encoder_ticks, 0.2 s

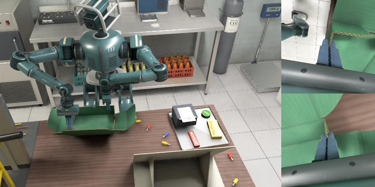R joints 114 41 -122 114 74 -61 78, 495 -175 74, 41 0 -91, -1 -100 0, 2. L joints 95 22 -97 117 -88 83 4, 338 29 62, 0 0 -100, 100 0 0, 2. Torso joints 367. Base. Camera 1497 157 1132, -77 4 -64, 6 100 0
3340,2519,654,3348,2894,1357,2930,2,3128,2301,941,3380,1046,2993,2098,2,367,0,0,2048

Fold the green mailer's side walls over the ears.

3313,2543,616,3436,2624,1366,3116,0,3126,2297,939,3349,1043,2993,2073,0,367,0,0,2048
